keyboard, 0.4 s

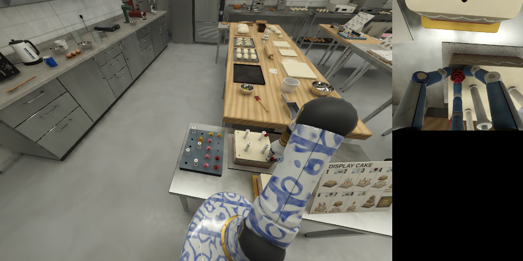R 433 687 382, 0 100 0, -81 0 58, 26, tips 0 -21 146, 19 10 146, -18 10 146. Base. Camera 800, 0 76 65, 100 0 0

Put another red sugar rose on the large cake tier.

> r20 z13 thumb 0 -6 0 index 6 3 0 middle -7 3 0
